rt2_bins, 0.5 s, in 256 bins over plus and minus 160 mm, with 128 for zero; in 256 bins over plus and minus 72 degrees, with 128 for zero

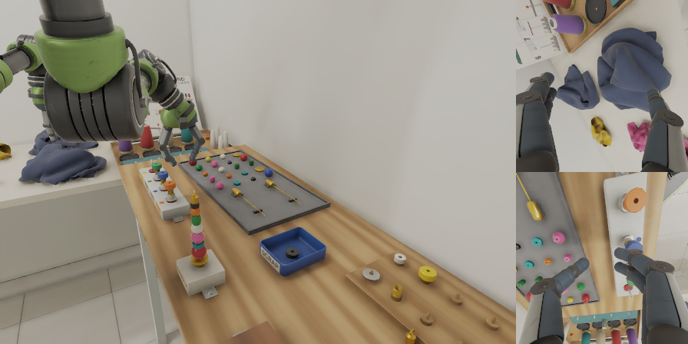R 482 -38 112, 0 1 -100, -76 65 1, 35, tips 0 -27 145, 12 25 146, -12 25 147. L 520 467 148, 49 27 -83, -80 -25 -55, 126, tips 0 75 145, 12 -74 147, -12 -74 147. Base. Camera -157 -542 419, 84 37 -40, 41 -91 1

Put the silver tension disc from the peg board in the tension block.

0 102 36 124 128 128 117 183 128 128 128 128 128 128 128 128 128 128 128 128 128 128 128 0 128 128 128 128 128 128 128 128 128 128 128 128
